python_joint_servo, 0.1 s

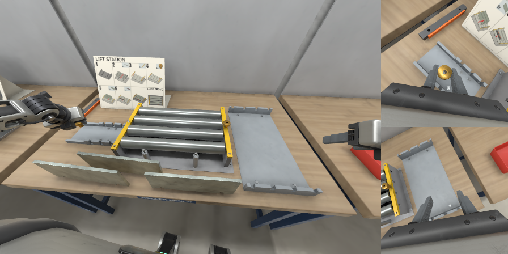R joints 9 69 7 135 -119 92 42, 400 -342 231, 55 -4 -84, -7 -100 0, 60. L joints 57 92 -79 99 -130 47 68, 422 590 105, 46 39 -80, 64 -77 -1, 30. Torso joints 432. Base. Head 11 46. Camera 119 16 502, 68 14 -72, 20 -98 0
right.servo_j([0.161, 1.197, 0.115, 2.354, -2.072, 1.612, 0.740])
right.gripper.move(0.060)
left.servo_j([0.996, 1.611, -1.385, 1.721, -2.261, 0.820, 1.179])
left.gripper.move(0.030)
torso.move(0.432)
base.move(0.000, 0.000, 0.000)
head.move(0.200, 0.801)

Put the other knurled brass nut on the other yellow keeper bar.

right.servo_j([0.159, 1.197, 0.116, 2.354, -2.072, 1.612, 0.739])
left.servo_j([1.008, 1.569, -1.346, 1.823, -2.291, 0.898, 1.192])
left.gripper.move(0.000)
